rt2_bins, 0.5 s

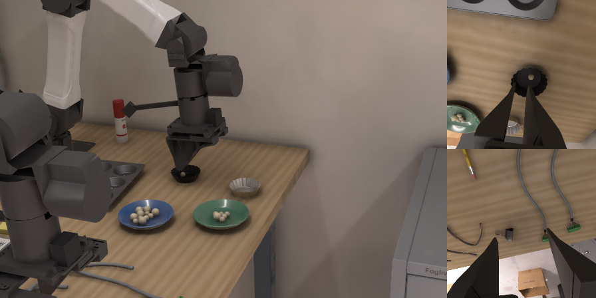R 399 -296 122, 5 2 -100, 6 100 2, 75. L 350 284 40, 8 0 -100, 4 100 0, 19. Camera 906 -900 667, -33 85 -42, 94 35 -4

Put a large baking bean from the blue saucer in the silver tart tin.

0 128 128 128 128 128 128 0 135 48 143 127 121 217 191
